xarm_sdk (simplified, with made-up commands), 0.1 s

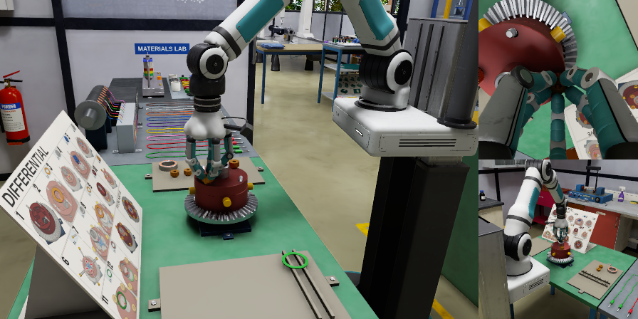R 565 244 147, 0 0 -100, 100 8 0, 19, tips 0 -17 147, 16 -6 147, 9 15 147, -11 14 147, -16 -5 147. Base. Camera 565 1079 513, -8 -92 -37, -100 8 2
arm.set_servo_cartesian([565.4, 243.8, 147.3, 179.9, 0.0, 94.6])
arm.set_gripper_position(100)
arm.move_thumb(0.0, -17.2, 146.9)
arm.move_index(16.2, -5.7, 146.9)
arm.move_middle(9.3, 14.7, 147.0)
arm.move_ring(-10.8, 13.8, 147.0)
arm.move_little(-16.2, -5.5, 146.9)
base.move(0.0, 0.0, 0.0)

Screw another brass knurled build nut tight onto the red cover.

arm.set_servo_cartesian([565.7, 242.6, 143.3, 179.9, 0.0, 67.6])
arm.set_gripper_position(106)
arm.move_thumb(0.0, -17.3, 146.6)
arm.move_index(15.6, -5.4, 146.8)
arm.move_middle(8.5, 15.4, 147.2)
arm.move_ring(-12.2, 13.5, 147.4)
arm.move_little(-17.7, -5.0, 147.6)
base.move(-0.1, 0.1, 0.0)
